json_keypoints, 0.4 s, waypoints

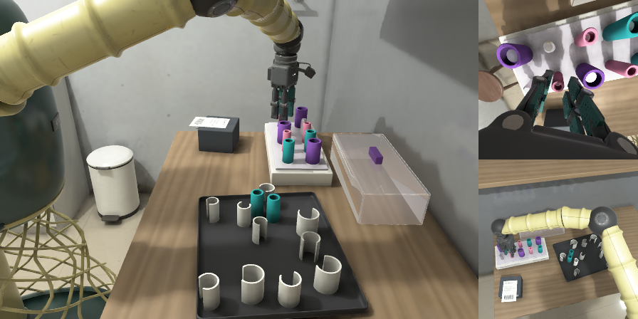R 801 142 123, 0 0 -100, -64 -77 0, 30. Base. Camera 488 -894 526, 15 87 -47, 99 -17 0
{"arm": {"points": [801.0, 141.8, 243.5, 816.7, 161.4, 123.5, 784.7, 123.2, 123.4]}, "base": [0.0, 0.0, 0.000]}

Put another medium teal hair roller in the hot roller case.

{"arm": {"points": [786.5, 95.3, 271.2, 805.4, 118.0, 151.3, 767.3, 73.2, 151.2]}, "base": [0.1, 0.0, 0.000]}
